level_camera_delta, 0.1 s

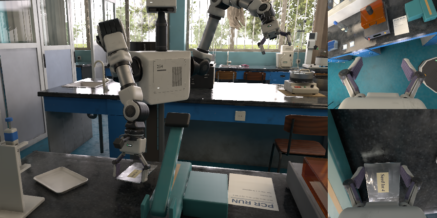R -110 438 834, -9 96 -26, -94 1 35, 89. L 477 34 1212, 4 73 -68, -87 36 34, 96. Camera 484, 0 24 97, 100 0 0

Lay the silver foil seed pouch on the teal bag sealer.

R508500545499487500490 L500500501500500500500
